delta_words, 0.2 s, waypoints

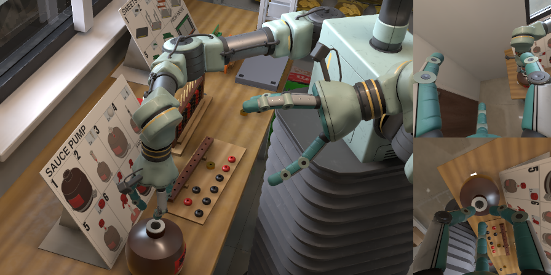R -59 870 826, -2 100 -2, -37 1 93, 30, tips 0 -22 147, 20 12 147, -20 12 147. L 119 523 671, -93 37 -3, 0 7 100, 142, tips 0 82 147, 71 -41 147, -71 -41 147. Base. Camera 1079, 4 63 77, 100 -6 0

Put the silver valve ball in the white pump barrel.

R left 40 up 60 away 60 tipnear 7 cw 2 tipleft 9 close 22t500507498i492495497m508495497 L right 0 tipaway 0 B500501501
